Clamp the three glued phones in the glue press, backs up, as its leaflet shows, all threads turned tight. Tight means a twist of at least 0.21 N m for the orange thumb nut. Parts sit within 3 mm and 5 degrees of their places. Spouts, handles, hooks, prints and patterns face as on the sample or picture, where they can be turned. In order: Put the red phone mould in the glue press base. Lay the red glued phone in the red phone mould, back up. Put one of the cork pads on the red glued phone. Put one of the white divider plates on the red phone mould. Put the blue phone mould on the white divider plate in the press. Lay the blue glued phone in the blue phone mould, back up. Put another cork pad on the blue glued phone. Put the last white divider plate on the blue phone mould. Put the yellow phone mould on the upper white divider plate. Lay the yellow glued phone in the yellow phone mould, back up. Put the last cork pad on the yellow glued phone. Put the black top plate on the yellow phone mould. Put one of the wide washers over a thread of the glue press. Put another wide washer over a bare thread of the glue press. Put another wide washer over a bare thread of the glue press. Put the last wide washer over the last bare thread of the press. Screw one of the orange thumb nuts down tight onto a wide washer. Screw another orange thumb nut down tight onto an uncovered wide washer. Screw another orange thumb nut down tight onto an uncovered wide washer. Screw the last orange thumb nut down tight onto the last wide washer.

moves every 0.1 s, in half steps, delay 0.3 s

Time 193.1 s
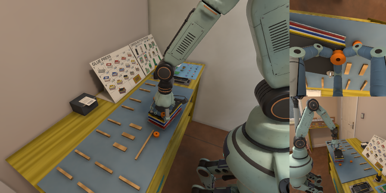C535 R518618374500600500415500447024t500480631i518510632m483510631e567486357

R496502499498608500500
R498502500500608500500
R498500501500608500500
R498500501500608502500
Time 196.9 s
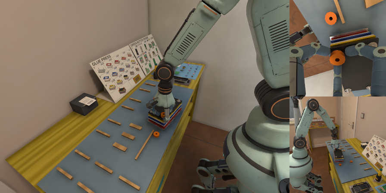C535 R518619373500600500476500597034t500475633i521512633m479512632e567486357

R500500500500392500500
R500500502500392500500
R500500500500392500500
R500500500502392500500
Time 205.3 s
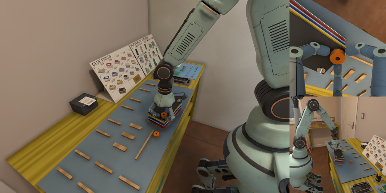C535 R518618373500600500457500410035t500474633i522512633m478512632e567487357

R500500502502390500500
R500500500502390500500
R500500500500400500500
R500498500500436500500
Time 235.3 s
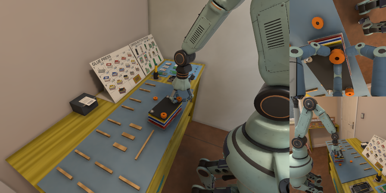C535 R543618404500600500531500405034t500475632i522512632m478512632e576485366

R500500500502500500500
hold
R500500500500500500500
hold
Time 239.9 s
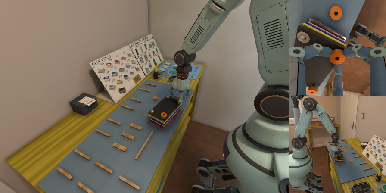C535 R543618404500600500578500437024t500479632i516510631m484511632e576485366

R500500502502404499500
R500500502500392500500
R500500500500394500500m498501500
R500500500500394500500m498500500
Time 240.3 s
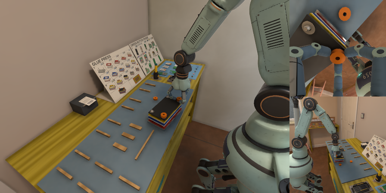C535 R543618404500600500596500472030t500476632i520512632m482512632e576485366

R500500500500392500500i501501501m498500500
R500500500500392500500t500500501m498500500
R500500500502392500500
R500500500502390500500
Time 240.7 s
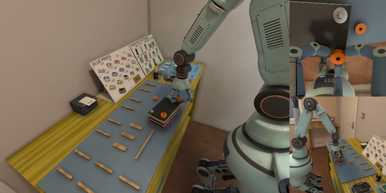C535 R543618404500600500586500550033t500474632i521512632m480513633e576485366

R500500500500392498500
R500500500500392498500
R500500500500392500500
R500500500500392500500
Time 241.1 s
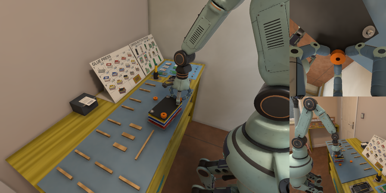C535 R543618404500600500513500599035t500474633i522513633m478513633e576485366

R500500502500390500500
R500500502500390500500
R500500500502392500500
R500500500502392500500
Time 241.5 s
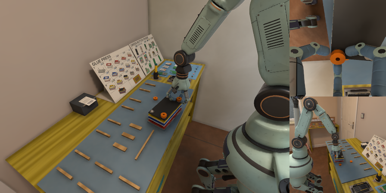C535 R543618404500600500444500583035t500474633i522513633m478513633e576485366

R500500500500394498500
R500500500500392498500
R500500500500390500500
R500500500502392500500
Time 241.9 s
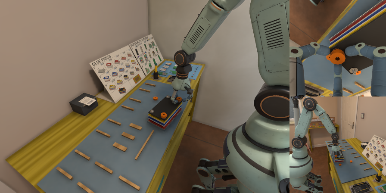C535 R543618404500600500401500517035t500474633i522513633m478513633e576485366

R500500500502390500500
R500500500500390498500
R500500500500392498500
R500500500502392500500
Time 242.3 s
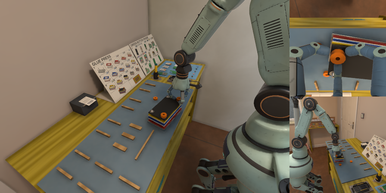C535 R543618404499600500421500439035t500474633i522513633m478513633e576485366

R500500500502392500500
R500500502500392500500
R500500502500398500500
R500500500500436500500
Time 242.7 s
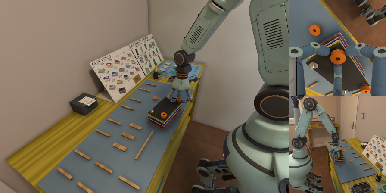C535 R543618404500600500500500400035t500474633i522513633m478513633e576485366

hold
hold
hold
R500500500500504500500t500506500i496497500m504497500
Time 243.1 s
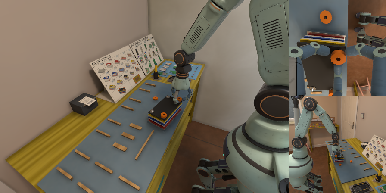C535 R543618404500600499547500412035t500474633i522513633m478513633e576485366

R500500500500508500500
R500500500500518500500i496497500m504497500
R500500500500536500500t500503500i499500500m504498500
R500500500500566500500t500499499i499500499m501500499
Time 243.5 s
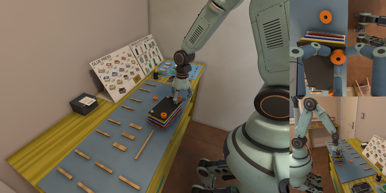C535 R543618404500600499545500411028t500479633i519511633m480511633e576485366

R500500500500594500500t500501498i495498497m504498497
R500500500500606500500t500503497i491496495m506496495
R500500500500608500500t500506497i489495494m509494495
R500500500500608500500t500505497
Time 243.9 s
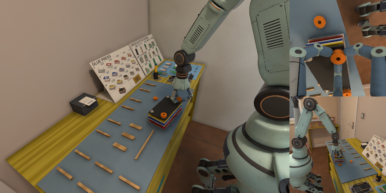C535 R543618404500600500509500400027t500479633i520510633m482511633e576485366

R498500501500608502500m508495495
R498500501498610501500
R500498502498610500500i490497495
R500500502500610500500
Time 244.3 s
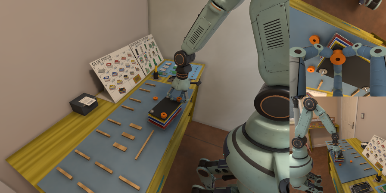C535 R543619404500600501434500425024t500481631i518509632m483510632e576485366

R498500501500610500500
R500498502500610502500
R500500502500608502500
R500500502498608500500
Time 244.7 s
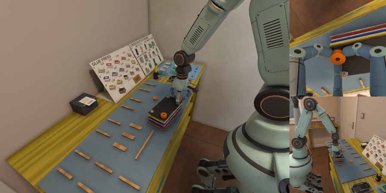C535 R543619404500600501400500497024t500480631i518508632m483510632e576485366

R500498502498610500500
R500500502500608502500
R500500502500608502500
R500498502500608500500
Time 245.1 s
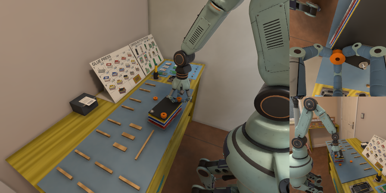C535 R543619404501600500430500571024t500480631i518508632m483510632e576485366

R500500502500610500500
R500500500500610502500
R500500500500608502500
R500500500498610500500
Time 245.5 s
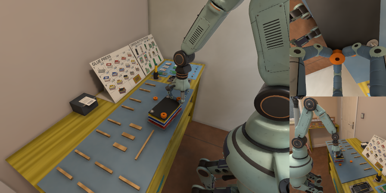C535 R543619404500600500515500599024t500480631i518508632m483509632e575485366

R500500500498610500500
R500500500500608500500
R500500500500608500500
R500500500500608502500
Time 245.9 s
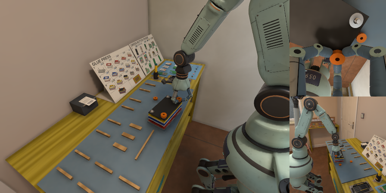C535 R543619404500600500576500565024t500480631i518508632m483510632e575485366

R500500500500610502500
R500500500500608500500
R498500500498602500500
R498500501500562500500
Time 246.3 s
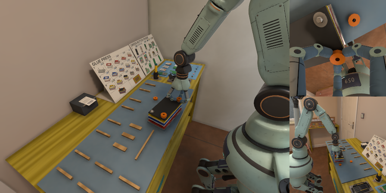C535 R543619404500600500599500489024t500480631i518508632m483510632e576485366

R500498502500522500500
hold
Rt500503499i492498496m508496496
Rt500501500i495499498m505498498
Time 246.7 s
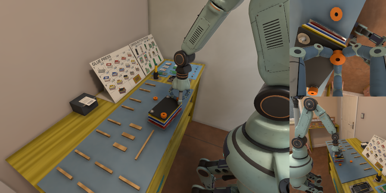C535 R543619404500600500577500436024t500481631i518509632m482510632e576485366

R498500500500496500500i498499499m502499499
R498500500500492500500t500499500i501500500m499500500
R500500500500482500500t500497500i502501500m497501500
R500500500500464500500t500496499i503501499m497502499
R500500500500434500500
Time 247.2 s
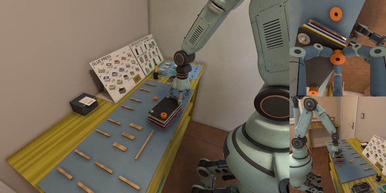C535 R543619404500600500577500436025t500480632i518509633m482510632e576485366

R500500500500406498500t500498500i502502500m499501500
R500500500502394499500t500498501m499501501
R500500500502392500500
R500500500500392500500
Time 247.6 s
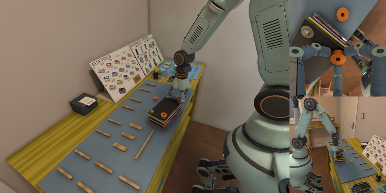C535 R543619404500600499595500470032t500476631i521511632m479512632e576485366

R500500500500392500500
R500502500500390500500
R500500500500390500500
R500500500500392500500
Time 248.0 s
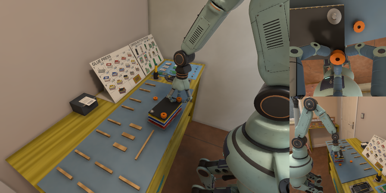C535 R543619404500600500592500540034t500475632i522512632m478513632e576485366

R500500500500392500500
R500500500502392499500
R500500500502392499500
R500500500500392500500
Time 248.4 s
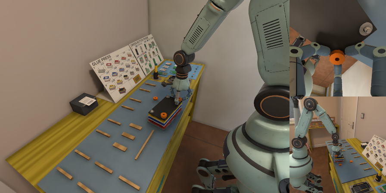C535 R543619404500600500533500594034t500475632i522512632m478513633e576485366

R502500500500392500500
R500500500500392500500
R500500500500390498500
R500500500500392498500
